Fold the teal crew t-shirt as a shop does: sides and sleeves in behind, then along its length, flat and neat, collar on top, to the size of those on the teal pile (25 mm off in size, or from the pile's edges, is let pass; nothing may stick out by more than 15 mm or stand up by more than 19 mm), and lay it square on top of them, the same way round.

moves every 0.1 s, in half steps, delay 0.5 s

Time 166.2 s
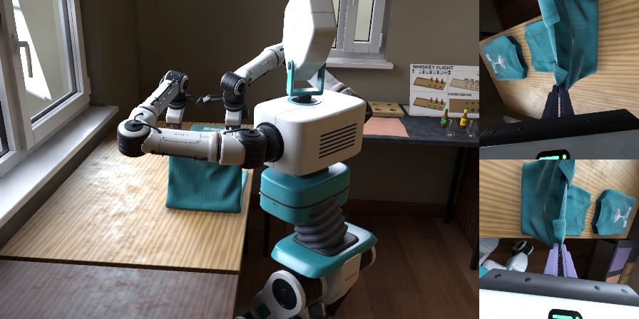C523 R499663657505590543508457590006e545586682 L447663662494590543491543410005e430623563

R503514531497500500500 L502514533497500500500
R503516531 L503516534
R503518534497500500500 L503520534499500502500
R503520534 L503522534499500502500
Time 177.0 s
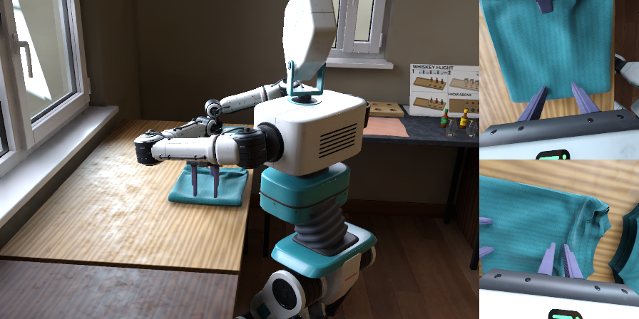C523 R477713703500600499509501600020e550628707 L471715657499600500599501489064e436643591

R500504500 L500502500
R500504500 L501504498
R500506500 L501506498
R500506500 L500506500
R500506500 L499504502
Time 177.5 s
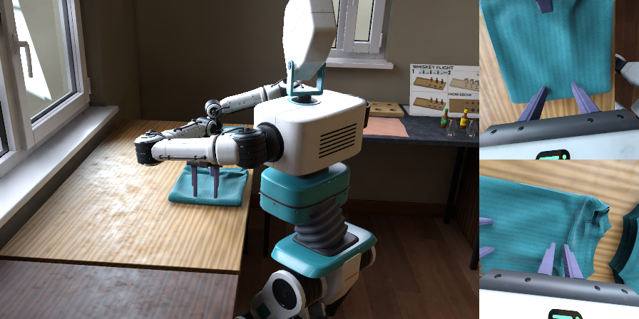C523 R477714703500600499509501600020e550628707 L471715657499600500599501489064e436643591

R500506500 L500504500
R500504500 L500506500
R500504500 L500506500
R500506500 L500504500
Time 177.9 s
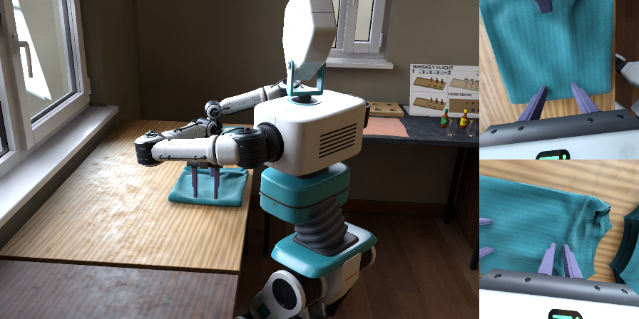C523 R477715703500600499509501600020e550628707 L472716657499600500599501489064e436644591

L500504500
L500504500
R499502502
L500502500
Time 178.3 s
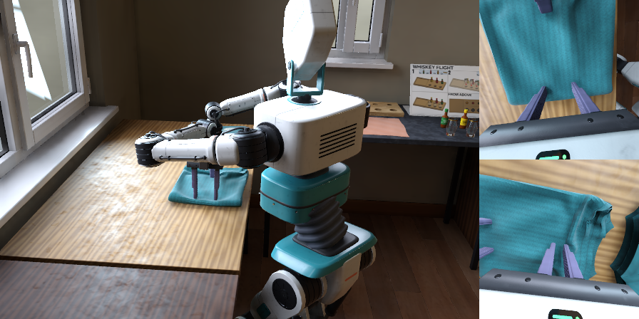C523 R477716703500600499509501600020e549629707 L472717657499600500599501489064e436644591

hold
hold
hold
R500502500 L500502500
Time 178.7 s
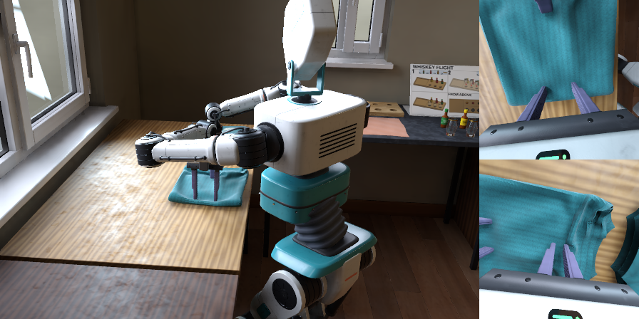C523 R477716703500600499509501600020e549629707 L472718657499600500599501489064e436644591

L500504500
R500504500
L500504500
R500502500
R500502500 L500504500
R500504500 L500504500
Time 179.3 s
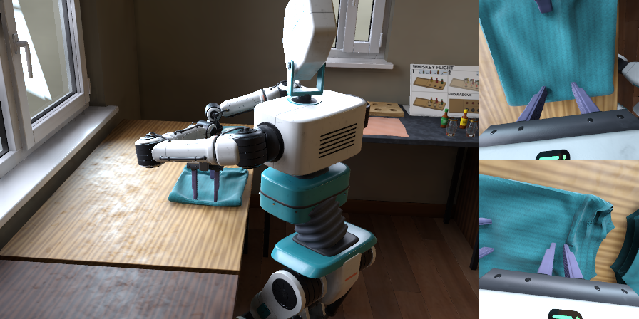C523 R477717703500600499509501600020e549630707 L472718657499600500599501489064e436645591

hold
R500502500 L500506500
R500502500
R500504500
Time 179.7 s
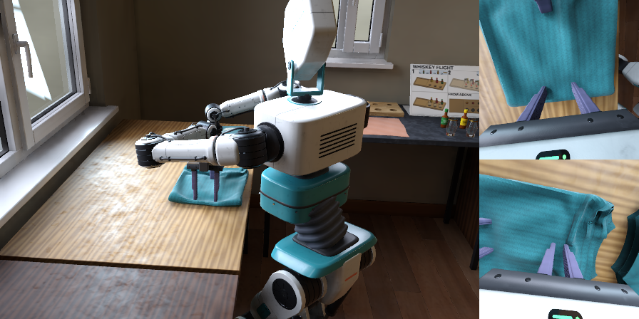C523 R477717703500600499509501600020e549630707 L472719657499600500599501489064e436645591

hold
hold
R500502500
R498504499500504500500 L493506499501502498500
